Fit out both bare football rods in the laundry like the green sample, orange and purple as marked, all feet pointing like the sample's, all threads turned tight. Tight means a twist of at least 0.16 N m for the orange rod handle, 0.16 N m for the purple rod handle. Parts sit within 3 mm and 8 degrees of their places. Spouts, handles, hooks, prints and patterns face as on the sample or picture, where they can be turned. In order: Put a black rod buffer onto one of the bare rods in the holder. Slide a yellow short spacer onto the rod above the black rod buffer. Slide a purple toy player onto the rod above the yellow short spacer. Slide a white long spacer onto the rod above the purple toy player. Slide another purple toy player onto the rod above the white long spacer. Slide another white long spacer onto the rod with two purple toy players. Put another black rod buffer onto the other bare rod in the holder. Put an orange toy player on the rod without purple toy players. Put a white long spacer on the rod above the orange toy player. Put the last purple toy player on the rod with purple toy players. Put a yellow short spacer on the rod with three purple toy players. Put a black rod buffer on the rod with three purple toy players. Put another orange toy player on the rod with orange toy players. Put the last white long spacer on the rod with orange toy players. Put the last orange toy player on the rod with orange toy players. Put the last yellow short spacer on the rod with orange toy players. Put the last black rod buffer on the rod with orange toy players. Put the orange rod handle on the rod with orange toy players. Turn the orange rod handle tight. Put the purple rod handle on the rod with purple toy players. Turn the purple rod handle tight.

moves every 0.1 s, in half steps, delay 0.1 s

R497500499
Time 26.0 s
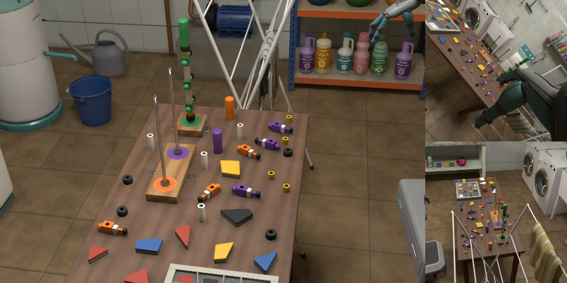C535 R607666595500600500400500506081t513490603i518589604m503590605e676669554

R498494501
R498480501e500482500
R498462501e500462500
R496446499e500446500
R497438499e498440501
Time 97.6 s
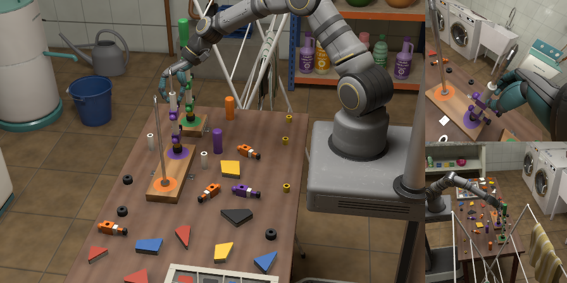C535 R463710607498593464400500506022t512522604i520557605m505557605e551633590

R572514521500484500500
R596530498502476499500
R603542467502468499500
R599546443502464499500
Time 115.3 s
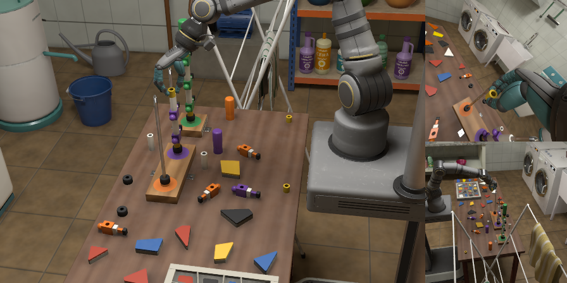C535 R461679569503599483402500480012t513527604i520552605m506552604e561619575

R449458487
R470476493498500501500
hold
hold
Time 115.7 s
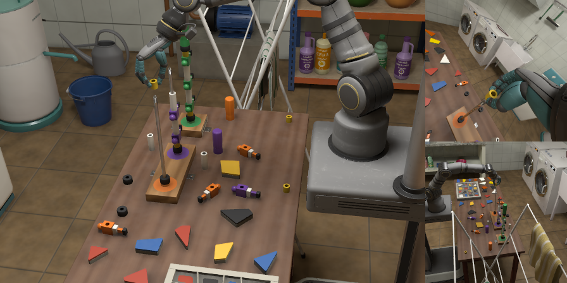C535 R454674567504598482402500480012t513527604i520552605m506552604e555621576

hold
R501516504494500500500
R500532506489500499500
R500538506
R499534504
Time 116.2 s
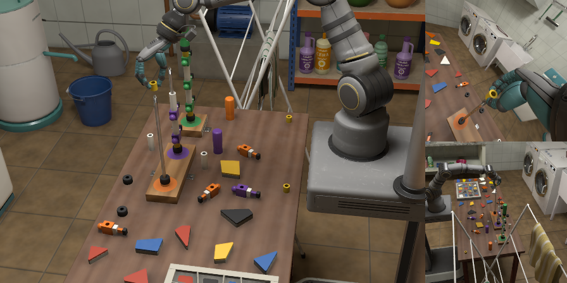C535 R454677567504598478402500480012t513527604i520552605m506552604e555622578

R501530502498500501500
R501532502497500499500
R499544503493500498500t501508498i498494498
R499560503486500496500
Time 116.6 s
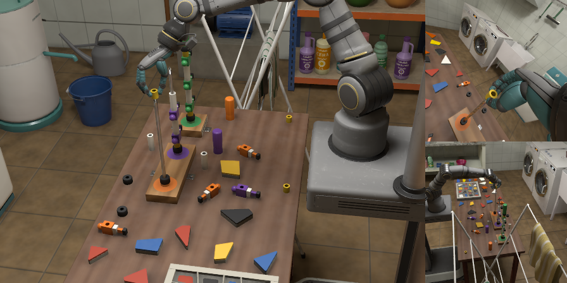C535 R454683567504597476402500480012t513527604i520552605m506552604e554624580

R497584505480500496500
R499604504480500496500
R499620503487500498500
R501626502
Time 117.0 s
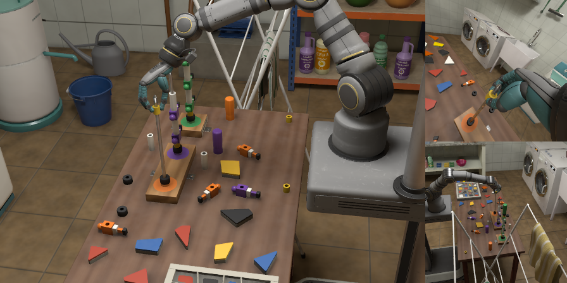C535 R454698567507594466402500480012t513527604i519552605m506551604e550632588

R500626500498500501500
R500628500
R498628501
R498626501
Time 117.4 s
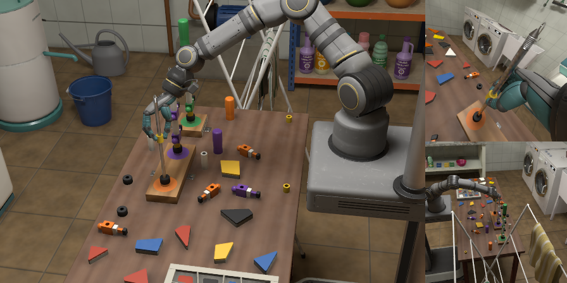C535 R454721567507593464402499480012t513526604i519551605m506551604e544643594

R500614500
R500598500
R500572500
R500548500
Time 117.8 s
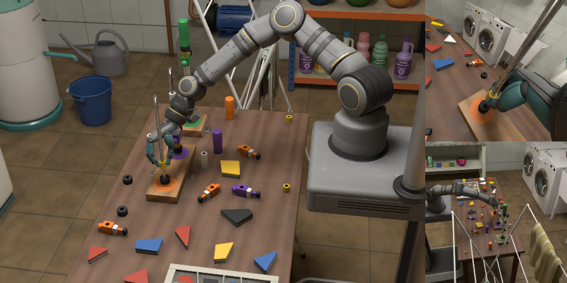C535 R454741567507593464402499480012t513526604i519551605m506551604e540655597

R500526500
hold
hold
Ri500496499m499497500
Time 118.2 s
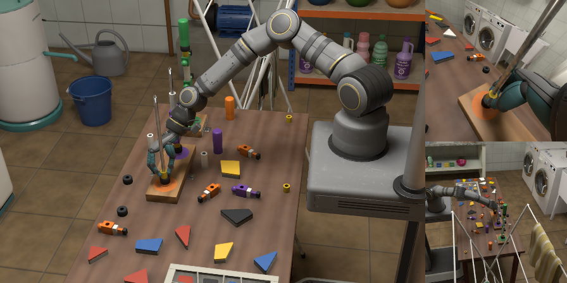C535 R454746567507593465402499480012t513526604i519551605m506551604e539657598

hold
Rt500507498i500497499m500498499
R500500500t500502499i499499499m500499499
Rt500499500i499500500m501501499
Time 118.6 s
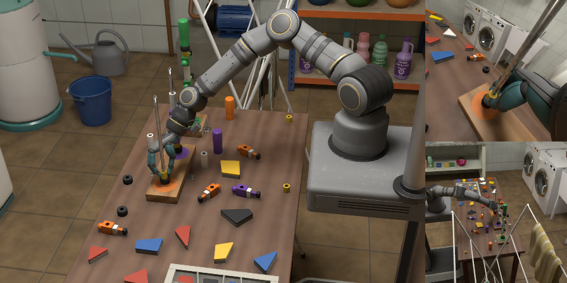C535 R454746567507593465402499480012t513526604i520551605m505551605e539657598

R499500503t500499500i499501500m500502500
R498498507t500498500i500502500m500502500
R495490518t500498500i500503500m500503500
R496484527500502500500t500494500i500506500m500506500
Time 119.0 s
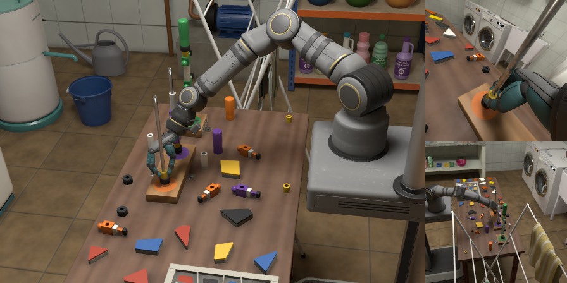C535 R454746568507593465402499480016t513524604i519553605m505553604e539657598

R507480527500510500500t500491500i500510500m500510500
R521484518500520500500i501508500m500509501
R537488503500530500500i501506500
R548494491500538500500
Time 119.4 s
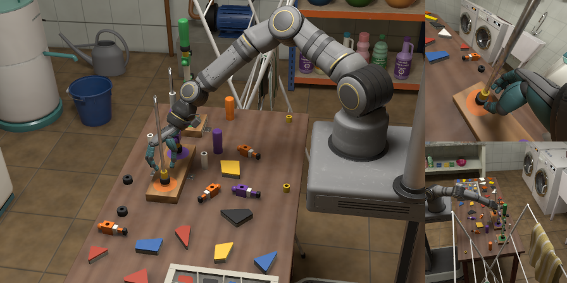C535 R455743572504593464401499487034t512516604i520563605m506562605e543653599

R553498483500544500500m500501500
R556502478499546498500
R558502473497544499500i500497500
R559504468497542499500i501492500
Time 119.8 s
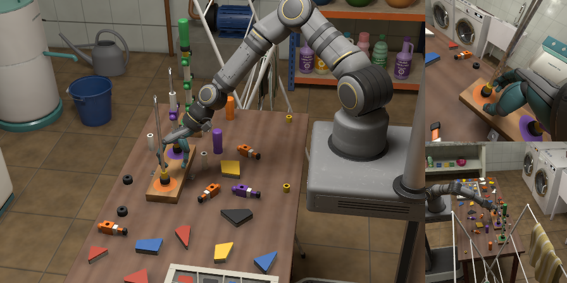C535 R464743570494593464401499514039t512515604i519569605m506564605e547644597

R555504474500544500500
R551504477500544500500i500499500e498468473
R551506477499544498500e493474473
R549506478499544498500
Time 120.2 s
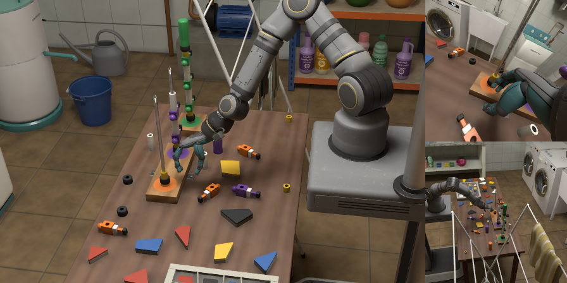C535 R474743565485593466408499540037t512514604i520564605m506564605e548638594

R548506480499544498500
R545504483500544500500
R542506488498544501500
R539506491498546501500
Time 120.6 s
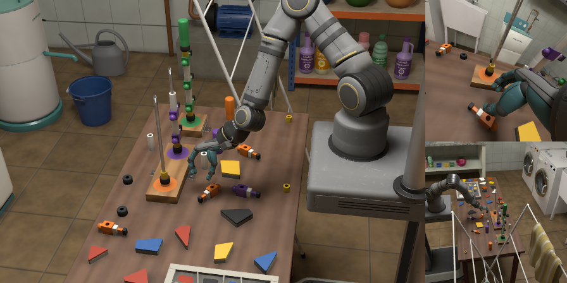C535 R482744561476593471423500564037t512514604i520564605m506564605e546637590

R535506497498544501500
R530506503499544503500e480516498
R521506514499544503500e482520504
R514506523499546503500e484522507
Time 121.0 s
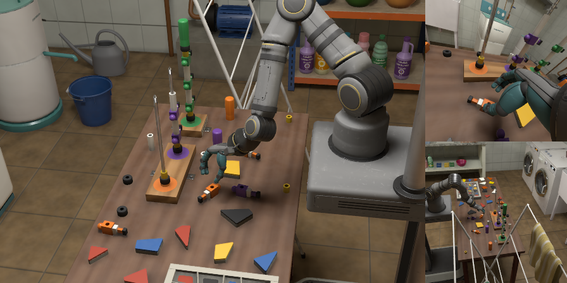C535 R488745561468592478443500582037t512514604i520564605m506564605e543639590

R505506536497544505500e490520508
R502508546497544505500e492520509
R501508556498544507500
R503506560498544507500
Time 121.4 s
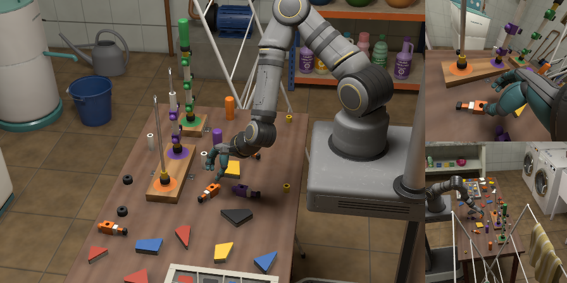C535 R489747568460591486468500595037t512514604i520564605m506564605e541643591

R510508558498544507500
R519508553500544506500
R529508545500544506500
R540508538500544506500e501520515
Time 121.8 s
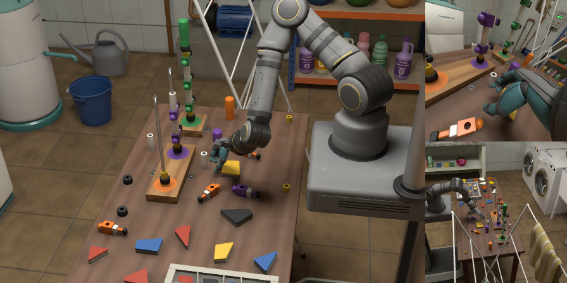C535 R490748577455589495491501600037t512514604i520564605m506564605e541645593

R546508531499546504500e501520515
R552508529501546504500e500520513
R554508531501544504500e504518511
R557506534502544506500e509516516
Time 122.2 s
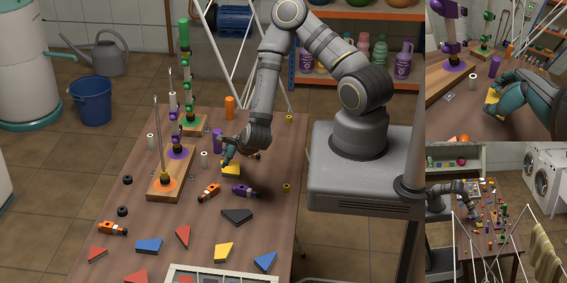C535 R498749584452588508519501598037t512514604i520564605m506564605e541648595

R559506540502544508500
R559504546504544507500
R555504554504542507500
R551502559506538506500
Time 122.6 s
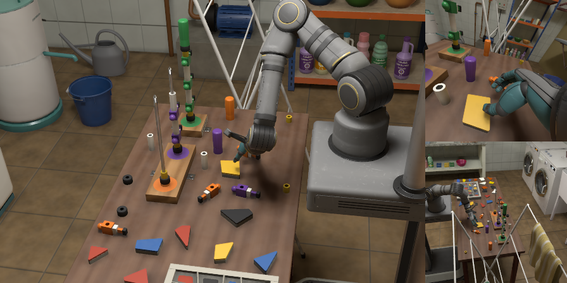C535 R509750592453585524548501588037t512514604i520564605m506564605e544650599

R539500555504530507500
R527498544504522507500
R515498527503514503500
R506500513
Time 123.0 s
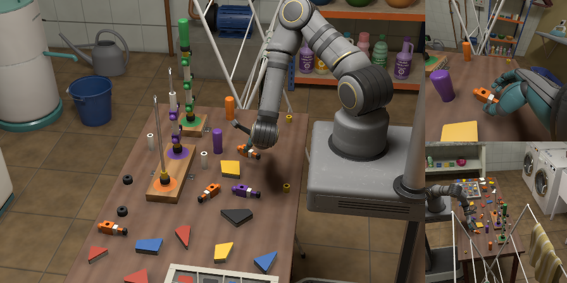C535 R516750602455582535562501578037t512514604i520564605m506564605e548650601

hold
hold
hold
R487518511e496522508
R476538523
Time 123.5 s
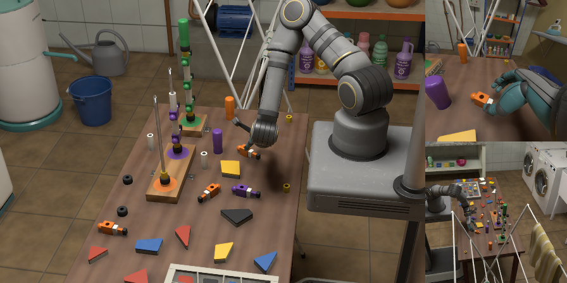C535 R517750603456582536564501577037t512514604i520564605m506564605e548651601

R474546523
R482540516502498499500
R492524507
hold
